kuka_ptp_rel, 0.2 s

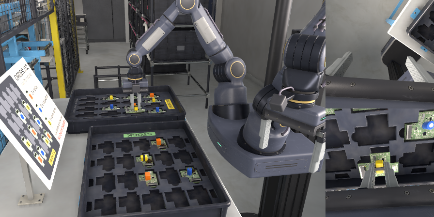R joints -13 34 -27 102 -7 44 85, 462 -278 97, 0 0 -100, -100 -1 0, 18. L joints 18 -17 -28 107 -23 75 -14, 187 484 275, 0 -1 -100, 48 -88 0, 110. Torso joints 516. Base. Camera 554 1011 624, -15 -91 -39, -99 16 1

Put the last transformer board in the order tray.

R: PTP_REL {A1 0.92, A2 1.72, A3 0.25, A4 0.40, A5 0.50, A6 -2.18, A7 -0.16}
R: GRIP(10.0)
